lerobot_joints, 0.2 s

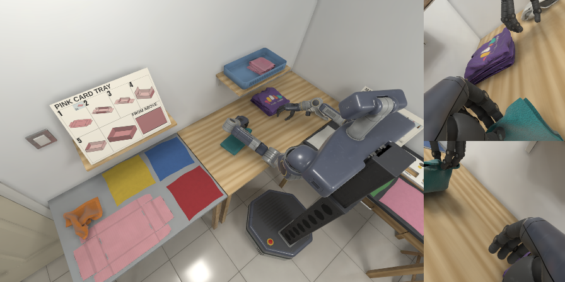R joints 85 47 -89 97 79 -52 -32, 484 -237 113, 14 26 -96, 80 54 26, 47, tips 15 16 124, 21 78 125, 4 78 126, -13 78 122, -28 80 109. L joints -27 42 48 71 24 -98 -81, 552 53 112, 6 -27 -96, -31 91 -28, 4, tips 16 -41 122, 21 -61 125, 4 -60 125, -13 -56 122, -28 -57 109. Torso joints 582. Base. Camera -76 751 1225, 48 -33 -81, -55 -84 2
{"right_j1.pos": 84.6, "right_j2.pos": 46.7, "right_j3.pos": -88.9, "right_j4.pos": 97.4, "right_j5.pos": 79.0, "right_j6.pos": -52.2, "right_j7.pos": -32.0, "right_grip.pos": 49, "right_thumb_x.pos": 15.0, "right_thumb_y.pos": 16.2, "right_thumb_z.pos": 124.4, "right_index_x.pos": 21.5, "right_index_y.pos": 77.8, "right_index_z.pos": 125.4, "right_middle_x.pos": 3.7, "right_middle_y.pos": 78.0, "right_middle_z.pos": 125.6, "right_ring_x.pos": -12.6, "right_ring_y.pos": 78.1, "right_ring_z.pos": 121.6, "right_little_x.pos": -27.6, "right_little_y.pos": 80.1, "right_little_z.pos": 109.1, "left_j1.pos": -26.6, "left_j2.pos": 41.6, "left_j3.pos": 48.3, "left_j4.pos": 71.3, "left_j5.pos": 23.6, "left_j6.pos": -97.6, "left_j7.pos": -81.1, "left_grip.pos": 5, "left_thumb_x.pos": 15.6, "left_thumb_y.pos": -40.8, "left_thumb_z.pos": 121.9, "left_index_x.pos": 20.8, "left_index_y.pos": -60.6, "left_index_z.pos": 125.0, "left_middle_x.pos": 4.2, "left_middle_y.pos": -59.8, "left_middle_z.pos": 124.8, "left_ring_x.pos": -12.7, "left_ring_y.pos": -55.5, "left_ring_z.pos": 121.8, "left_little_x.pos": -27.8, "left_little_y.pos": -57.3, "left_little_z.pos": 109.2, "t1.pos": 582.1, "forward.pos": 0.0, "left.pos": 0.0, "turn_left.pos": 0.0}

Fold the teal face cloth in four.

{"right_j1.pos": 84.6, "right_j2.pos": 46.7, "right_j3.pos": -88.9, "right_j4.pos": 97.4, "right_j5.pos": 79.0, "right_j6.pos": -52.2, "right_j7.pos": -32.0, "right_grip.pos": 49, "right_thumb_x.pos": 15.0, "right_thumb_y.pos": 16.4, "right_thumb_z.pos": 124.4, "right_index_x.pos": 21.4, "right_index_y.pos": 77.5, "right_index_z.pos": 125.4, "right_middle_x.pos": 3.8, "right_middle_y.pos": 77.5, "right_middle_z.pos": 125.5, "right_ring_x.pos": -12.6, "right_ring_y.pos": 78.1, "right_ring_z.pos": 121.6, "right_little_x.pos": -27.6, "right_little_y.pos": 80.4, "right_little_z.pos": 109.1, "left_j1.pos": -26.7, "left_j2.pos": 41.6, "left_j3.pos": 48.2, "left_j4.pos": 71.3, "left_j5.pos": 23.5, "left_j6.pos": -97.6, "left_j7.pos": -81.0, "left_grip.pos": 0, "left_thumb_x.pos": 17.0, "left_thumb_y.pos": -49.0, "left_thumb_z.pos": 118.7, "left_index_x.pos": 20.3, "left_index_y.pos": -52.5, "left_index_z.pos": 122.1, "left_middle_x.pos": 4.5, "left_middle_y.pos": -57.0, "left_middle_z.pos": 123.2, "left_ring_x.pos": -12.7, "left_ring_y.pos": -55.8, "left_ring_z.pos": 121.8, "left_little_x.pos": -27.7, "left_little_y.pos": -57.8, "left_little_z.pos": 109.3, "t1.pos": 582.1, "forward.pos": -0.1, "left.pos": 0.0, "turn_left.pos": 0.0}
